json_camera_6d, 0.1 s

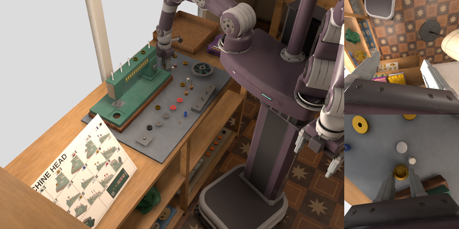R -36 -264 1867, 1 68 74, 63 57 -53, 33. L 394 124 969, 1 68 73, 61 58 -54, 94. Base. Camera 1230, -1 -68 -73
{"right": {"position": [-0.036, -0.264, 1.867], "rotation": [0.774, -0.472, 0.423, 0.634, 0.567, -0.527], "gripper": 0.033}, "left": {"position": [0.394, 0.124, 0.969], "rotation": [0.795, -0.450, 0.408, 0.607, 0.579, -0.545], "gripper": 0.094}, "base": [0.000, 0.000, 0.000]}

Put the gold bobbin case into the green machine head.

{"right": {"position": [-0.026, -0.279, 1.845], "rotation": [0.768, -0.477, 0.427, 0.640, 0.562, -0.524], "gripper": 0.000}, "left": {"position": [0.394, 0.125, 0.969], "rotation": [0.795, -0.450, 0.408, 0.607, 0.580, -0.544], "gripper": 0.094}, "base": [0.000, 0.000, 0.000]}
